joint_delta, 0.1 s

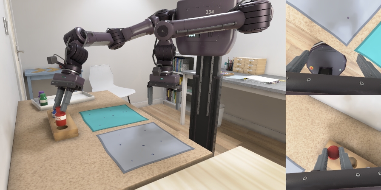R joints 63 41 -56 58 -58 -25 82, 715 -332 109, 50 5 -87, 9 -100 0, 24. L joints 84 3 -96 82 -83 -5 168, 441 -54 92, 0 0 -100, 0 -100 0, 110. Torso joints 729. Base. Camera 1130 250 335, -83 -49 -27, -50 86 0

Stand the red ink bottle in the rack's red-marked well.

R493497498494511502494490 L500500500499500500499500 B500500500
